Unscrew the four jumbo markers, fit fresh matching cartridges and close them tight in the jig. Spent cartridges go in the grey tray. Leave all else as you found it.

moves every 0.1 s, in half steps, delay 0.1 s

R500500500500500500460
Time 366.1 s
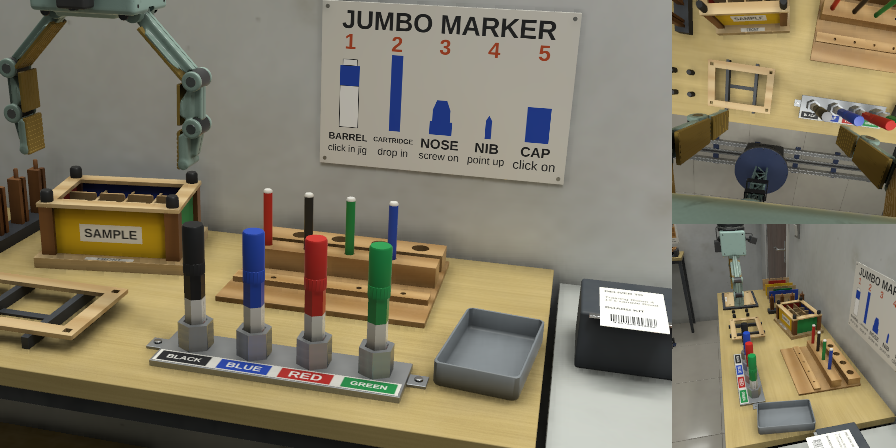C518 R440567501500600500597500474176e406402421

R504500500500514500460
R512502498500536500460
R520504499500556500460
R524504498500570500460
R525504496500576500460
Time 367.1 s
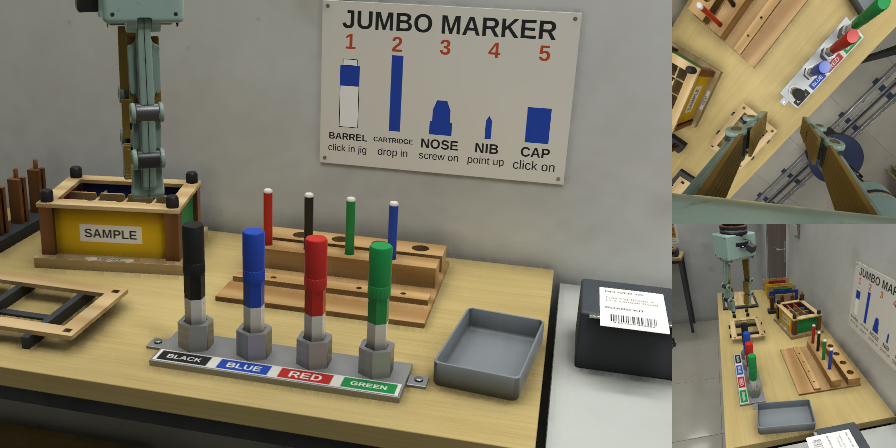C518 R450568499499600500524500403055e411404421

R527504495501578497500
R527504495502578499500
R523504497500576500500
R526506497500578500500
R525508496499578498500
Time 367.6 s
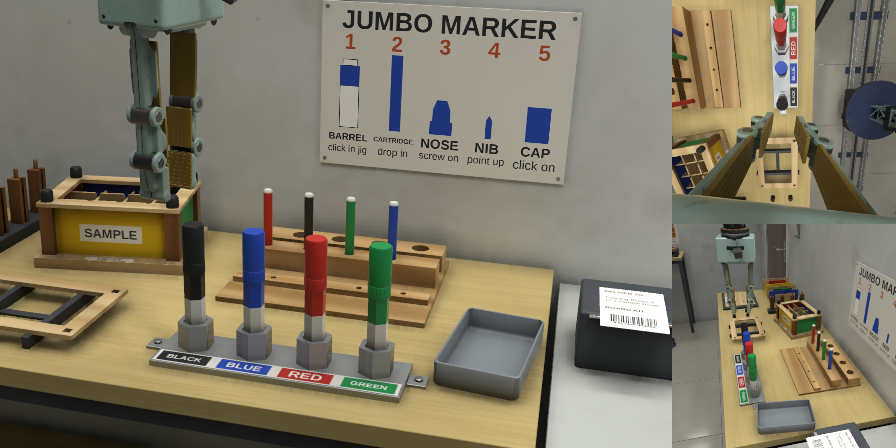C518 R457570499499600500452500412040e415406422

R525512496499578498500
R520522499500576500500
R515530499500576500500
R511544499501574497500
R504558500501572497500
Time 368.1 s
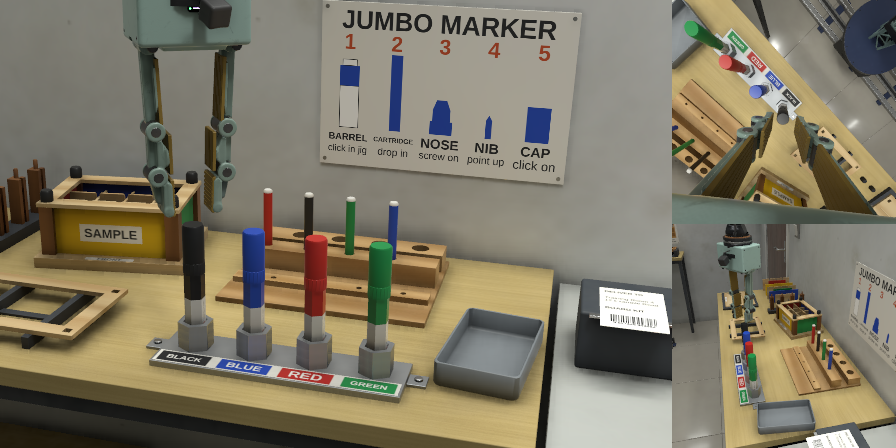C518 R463575498499600500405499468040e420409424

R499566498500570500500
R499564498500566500500
R500550500501552497500
R500532500501536497500
R500516500502520499500
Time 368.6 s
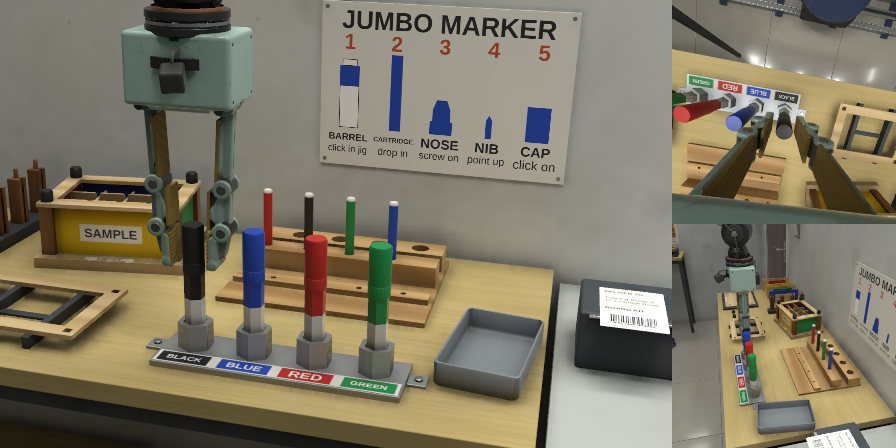C518 R463591498500600500403500525040e424416431

R500506500
hold
hold
R500500500500500500460
hold
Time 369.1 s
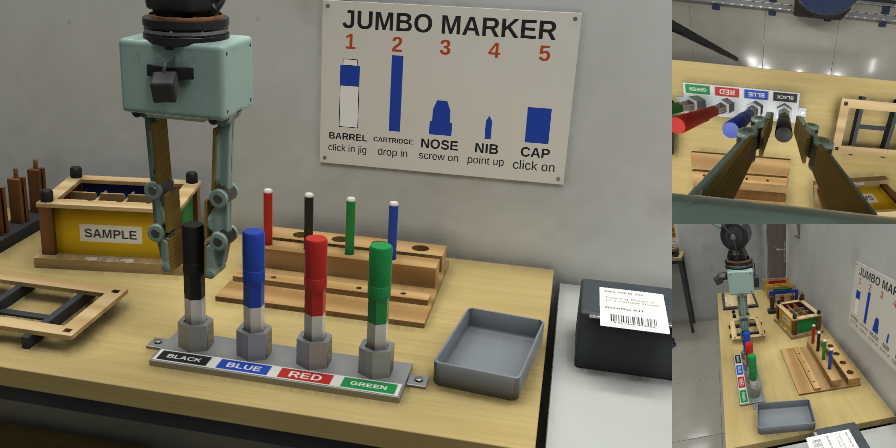C518 R463592498500600500405500530040e425417432

hold
hold
hold
hold
hold
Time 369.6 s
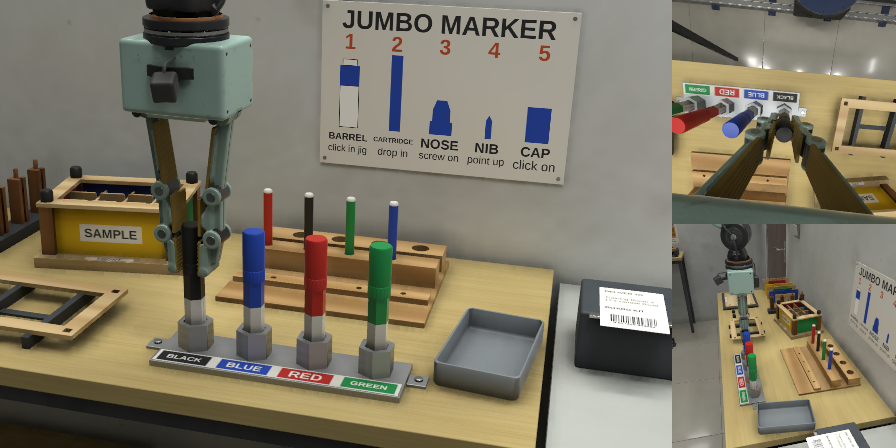C518 R463592498500600500405500531024e425417432

R500500500500478500500
R500500500500444500500
R500500500500424500500
R500500500500420500500
R500500500500420500500
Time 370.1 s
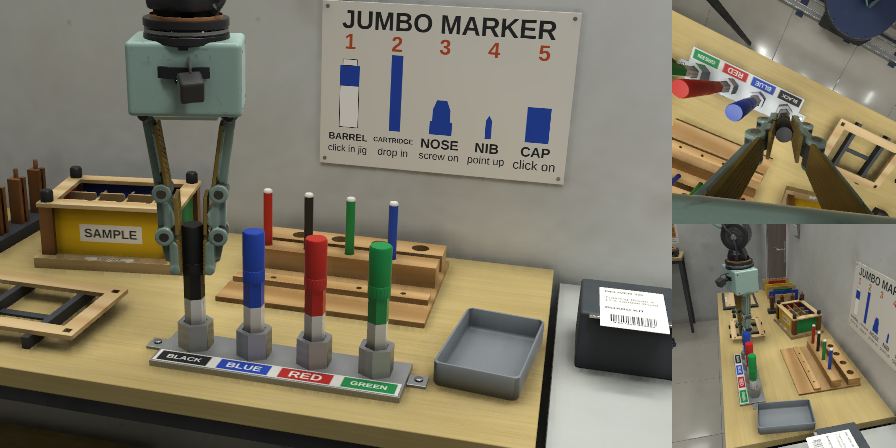C518 R463592498500600500401500488023e425417432

R500500500500418500500
R500500500500420500500
R500500500500420500500
R500500500500420500500
R500500500500420500500
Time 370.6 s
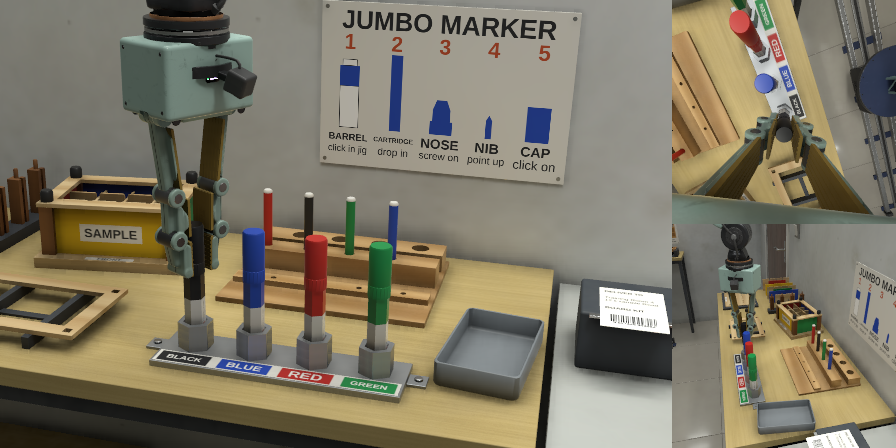C518 R463592498500600500437500422023e425417432

R500500500500420500500
R500500500500420500500
R500500500500420500500
R500500500500420500500
R500500500500418500500
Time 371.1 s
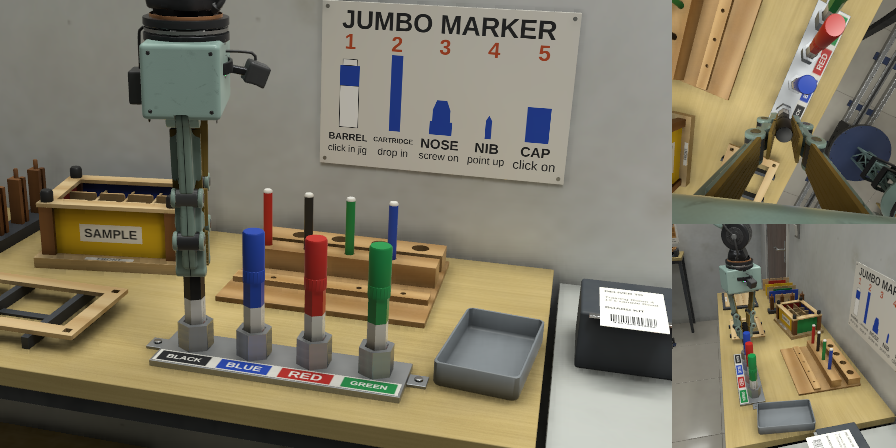C518 R463592498500600500509500400023e425417432

R500500500500418500500
R500500500500420500500
R500500500501420502500
R500500500501420502500
R500500500500420500500
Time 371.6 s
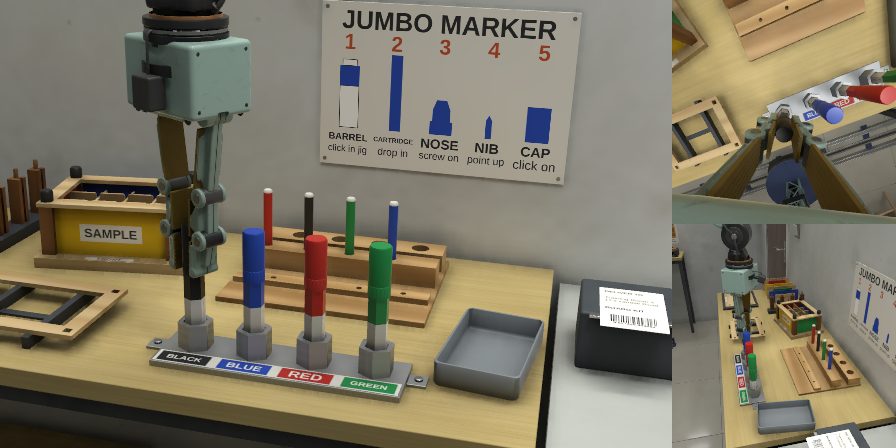C518 R463592498500600500576500435023e425417432

R500500500500420500500
R500500500501420502500
R500500500501420502500
R500500500500420500500
R500500500500420500500
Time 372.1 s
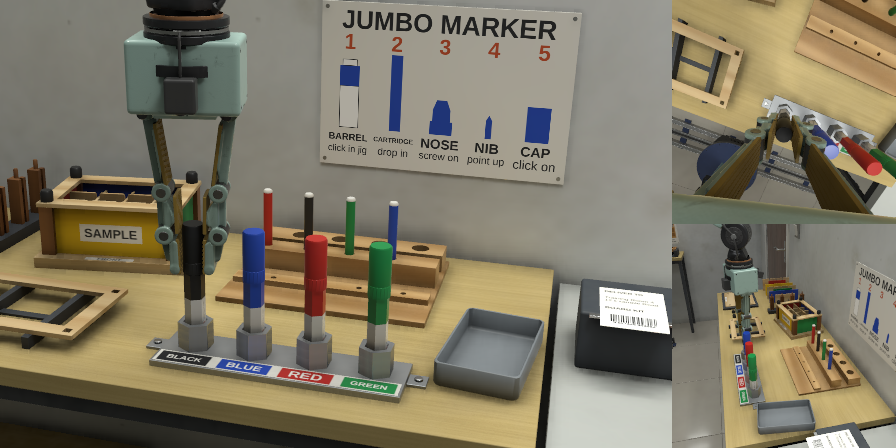C518 R463592498500600500600500507023e425417432

R500500500500420500500
R500500500500418500500
R500500500500418500500
R500500500500420500500
R500500500500420500500
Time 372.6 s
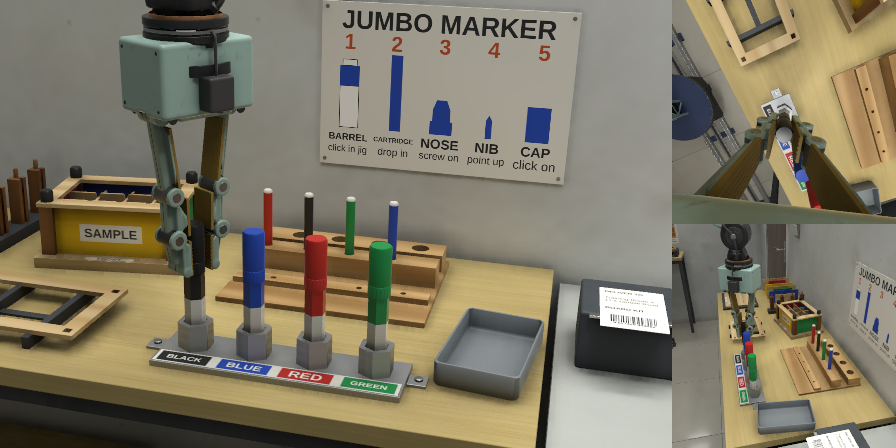C518 R463592498500600500567500575023e425417432

R500500500498420501500
R500500500498420501500
R500500500500420500500
R500500500500418500500
R500500500500418500500
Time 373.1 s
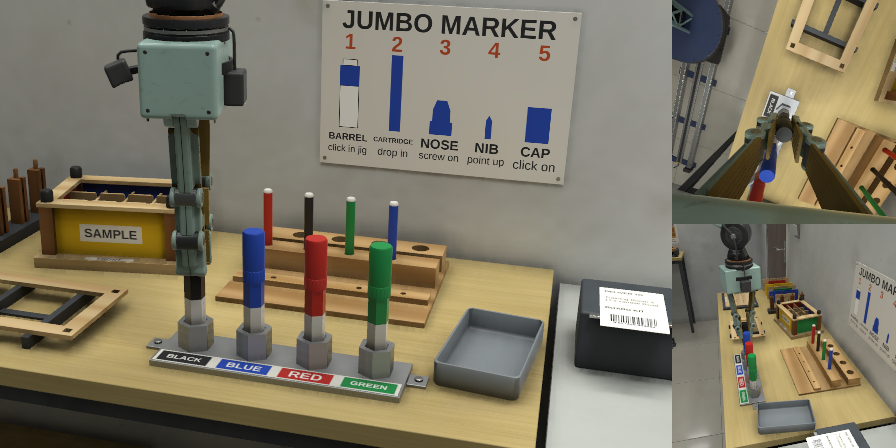C518 R463592498500600500496500600023e425417432

R500500500500420500500
R500500500500420500500
R500500500500422500500
R500500500500448500500
R500500500500480500500
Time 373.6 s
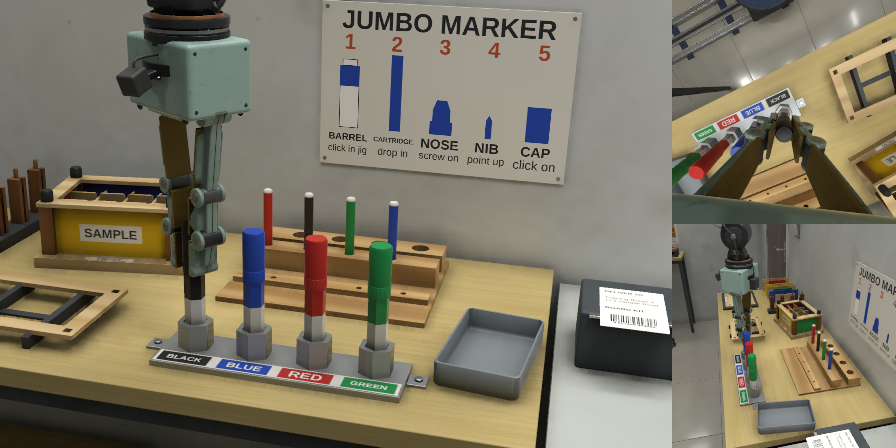C518 R463592498500600500429500571023e425417432

hold
hold
R500500500500500500510
R500500500500500500509
hold
hold
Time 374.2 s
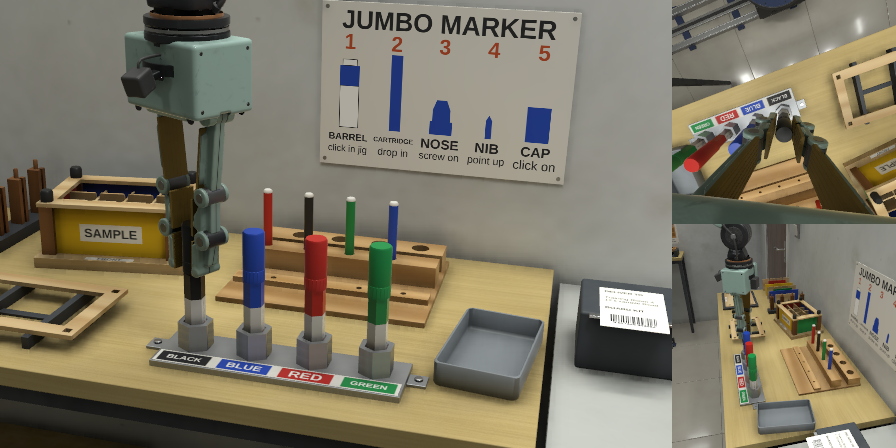C518 R463592498500600500427500568034e425417432

R500500500500514500500
R500500500500544500500
R500500500500570500500
R500500500500580500500
R500500500500582500500
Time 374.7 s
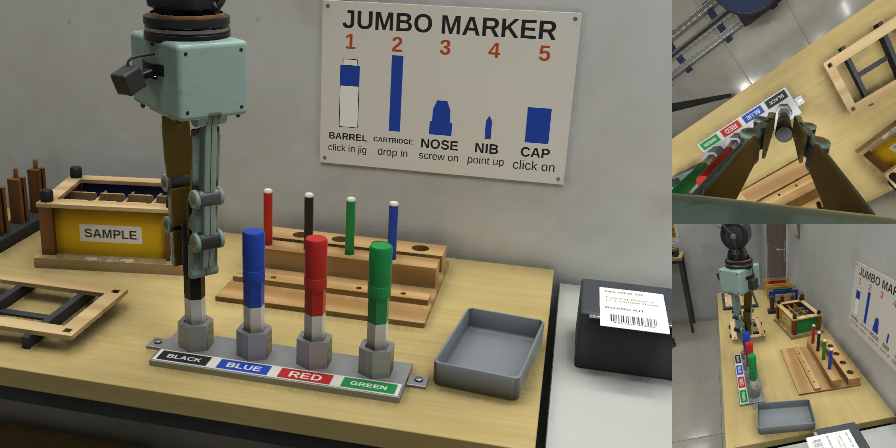C518 R463592498500600500450500587033e425417432

R500500500500582500500
R500500500500580500500
R500500500500580500500
R500500500500580500500
R500500500500580500500
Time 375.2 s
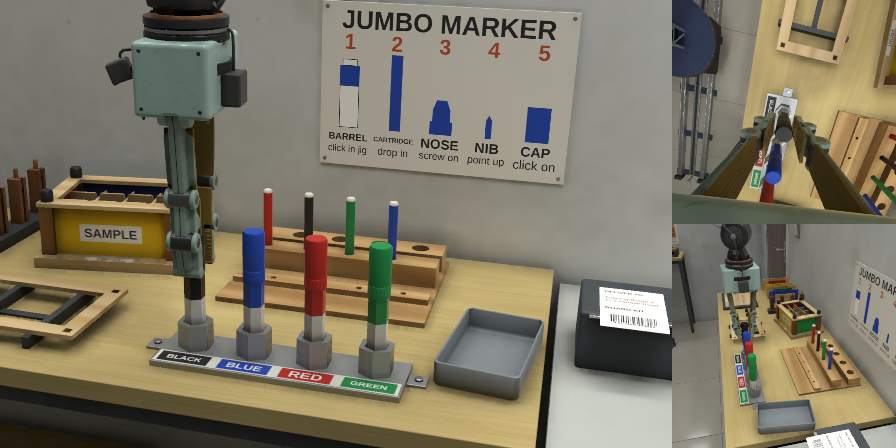C518 R463592498500600500525500597033e425417432

R500500500500580500500
R500500500500580500500
R500500500500580500500
R500500500500580500500
R500500500500580500500
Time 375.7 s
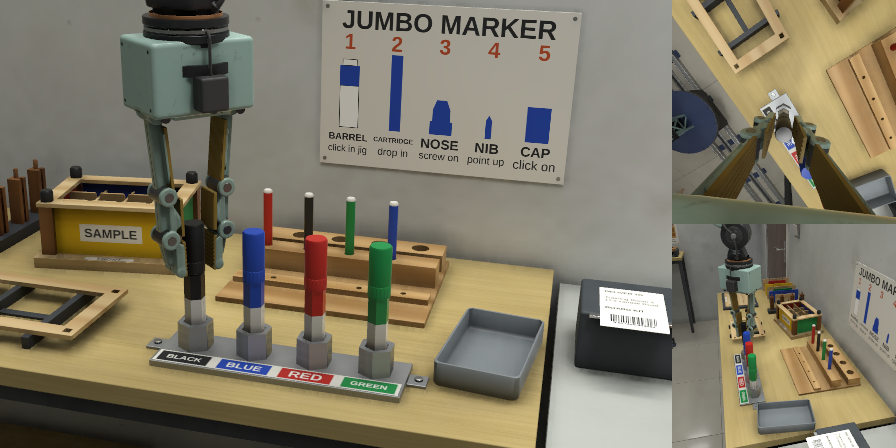C518 R463592498500600500586500552033e425417432

R500500500500580500500
R500500500501580502500
R500500500501582502500
R500500500500582500500
R498500501500580500500
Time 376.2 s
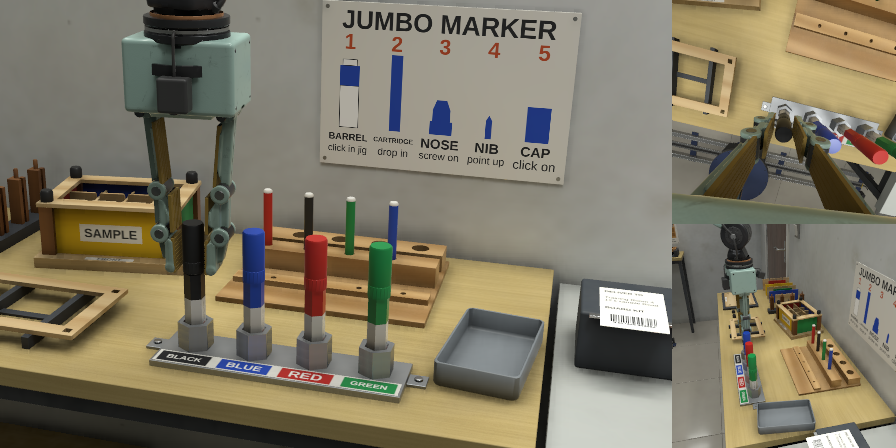C518 R463592498500600500597500477033e425417432

R500500500500580500500
R500500500500580500500
R500500500500580500500
R500500500500580500500
R500500500500580500500
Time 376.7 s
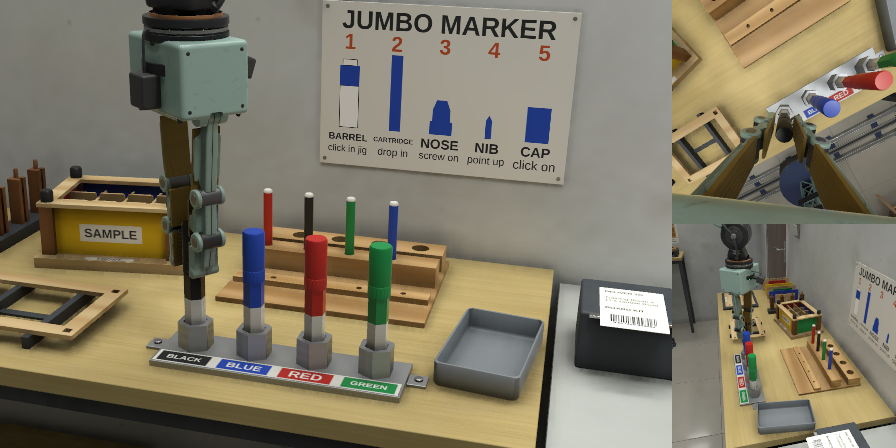C518 R463592498500600500554500416033e425417432

R500500500500580500500
R500500500500580500500
R500500500500580500500
R500500500500580500500
R500500500500580500500
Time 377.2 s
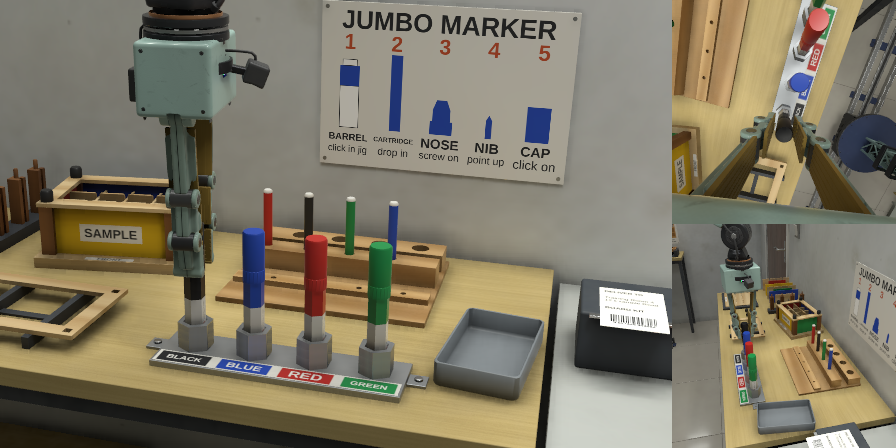C518 R463592498500600500480500402033e425417432

R500500500500580500500
R500500500500580500500
R500500500500580500500
R500500500500580500500
R500500500500582500500
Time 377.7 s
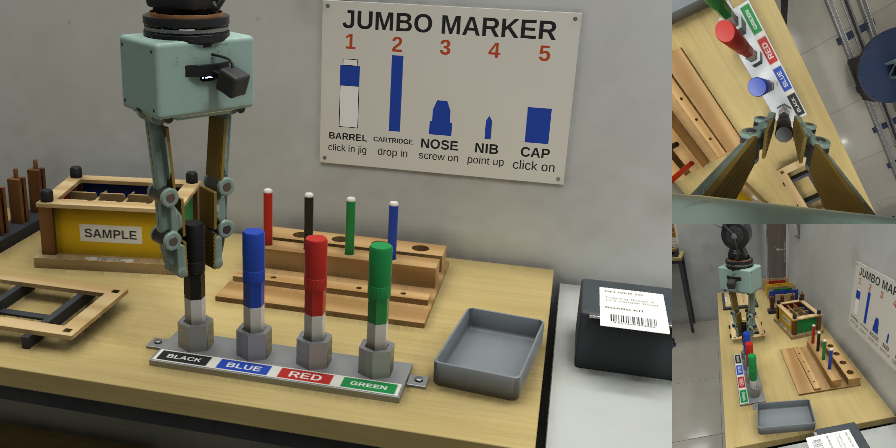C518 R463592498500600500417500444033e425417432

R500500500500580500500
R500500500502580499500
R500500500502580499500
R500498500500562500500
R500500500500530500500
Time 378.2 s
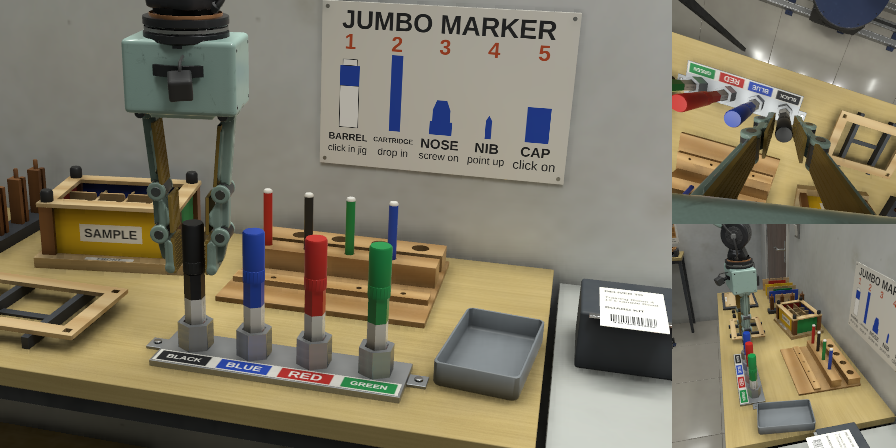C518 R463592498500600500402500517033e425417432

hold
hold
hold
R500500500498500501467
hold
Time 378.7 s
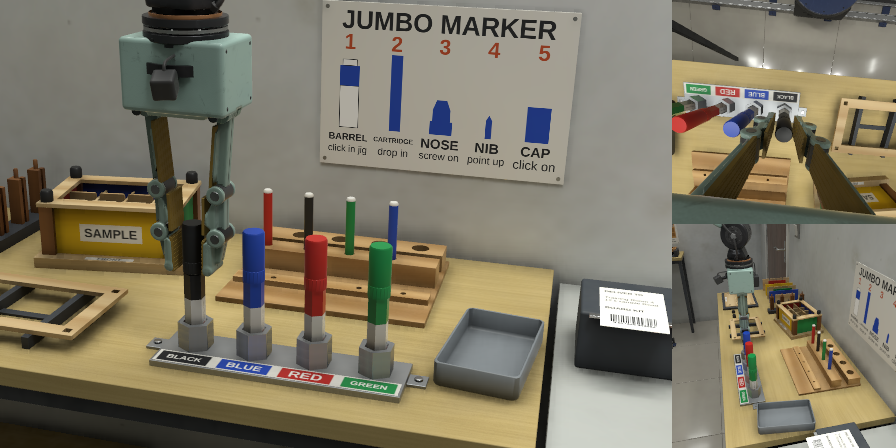C518 R463592498500600500405500530033e425417432

hold
hold
hold
hold
R500500500502480499500
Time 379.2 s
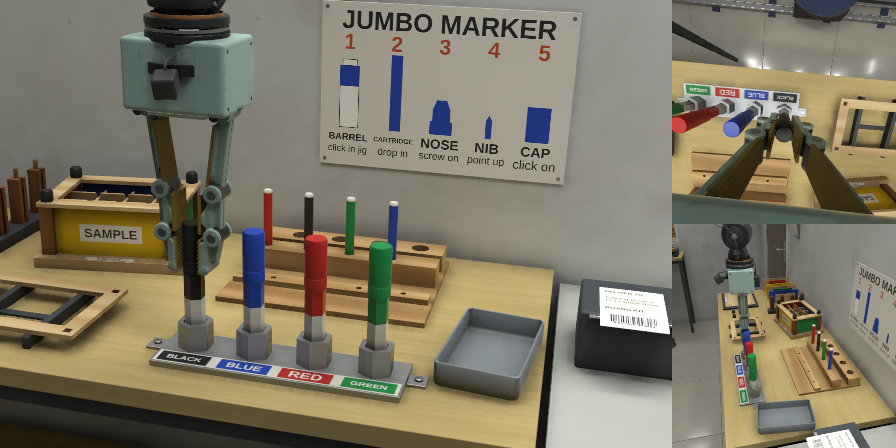C518 R463592498500600500405500531023e425417432

R500500500502448499500
R500500500500426500500
R500500500500420500500
R500500500500420500500
R500500500500420500500
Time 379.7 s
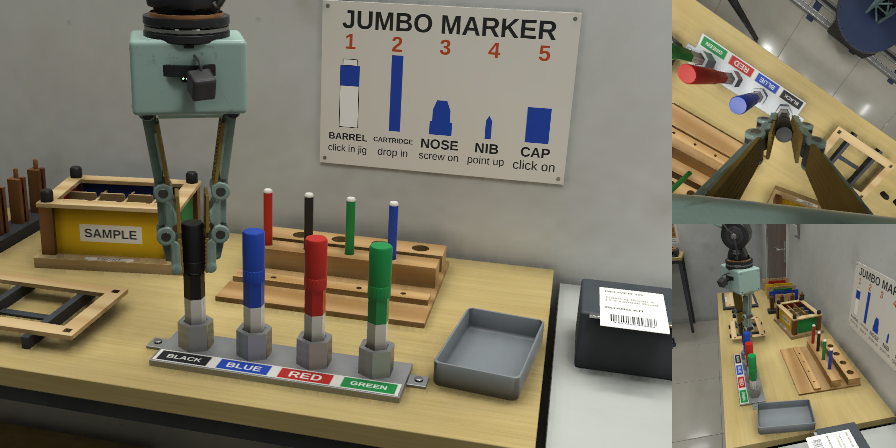C518 R463592498500600500403500474023e425417432

R500500500500420500500
R500500500500420500500
R500500500500420500500
R500500500500420500500
R500500500500420500500
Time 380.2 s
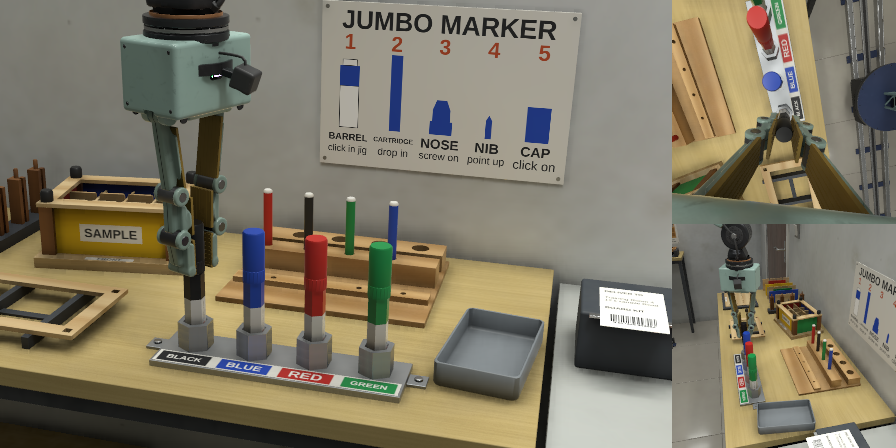C518 R463592498500600500449500414023e425417432

R500500500500420500500
R500500500500420500500
R500500500500420500500
R501500502500418500500
R500500500500420500500
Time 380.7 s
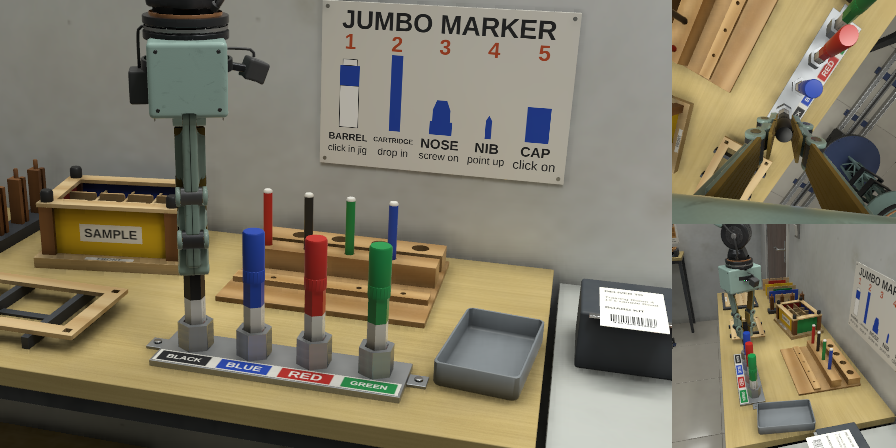C518 R463592498500600500523500403023e425417432

R500500500500420500500
R500500500500420500500
R500500500500418500500
R500500500500420500500
R500500500500420500500
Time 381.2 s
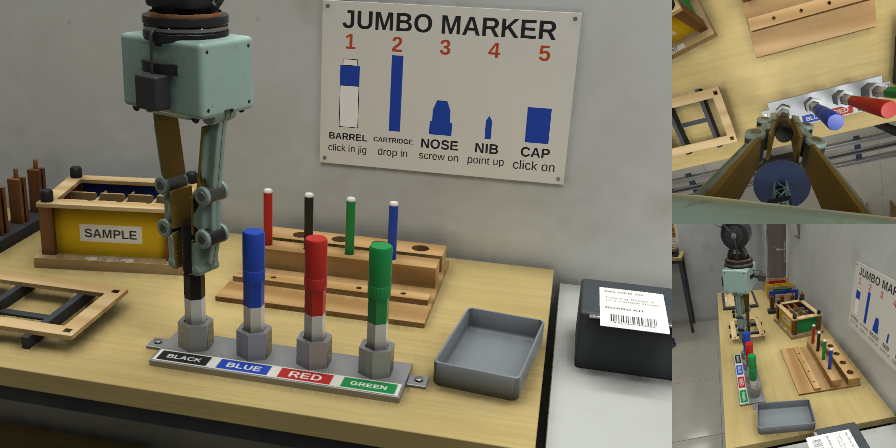C518 R463592498500600500585500447023e425417432

R500500500500420500500
R500500500500420500500
R500500500500420500500
R500500500500418500500
R500500500500420500500
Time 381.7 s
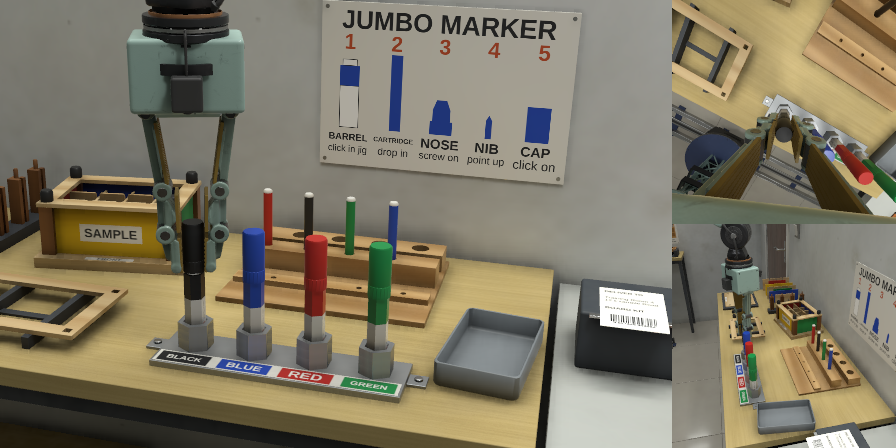C518 R463592498500600500598500521023e425417432

R500500500500420500500
R500500500500420500500
R500500500500420500500
R500500500500418500500
R500500500500418500500
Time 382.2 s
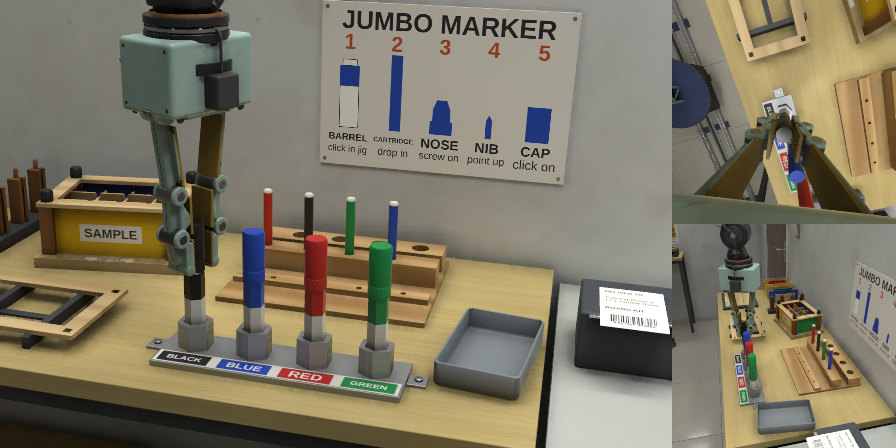C518 R463592498500600500556500583023e425417432

R500500500500420500500
R500500500500420500500
R500500500500420500500
R500500500500420500500
R500500500500420500500
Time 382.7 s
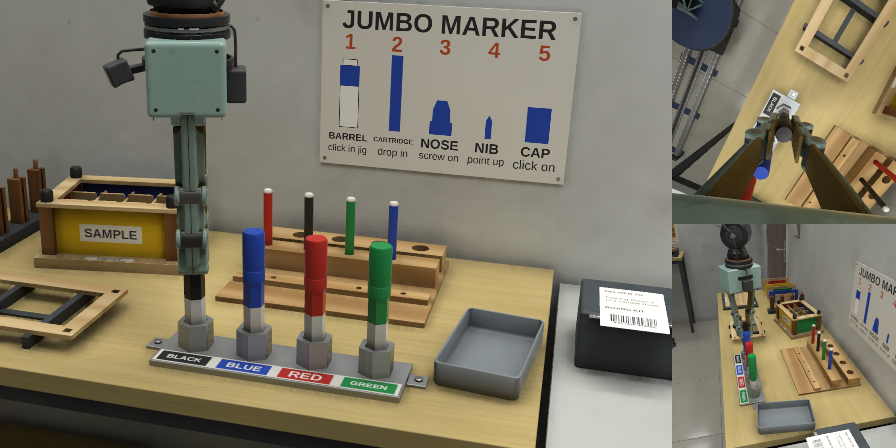C518 R463591498500600500482500598023e425417432

R500500500500420500500
R500500500500420500500
R500500500500444500500
R500500500500476500500
hold
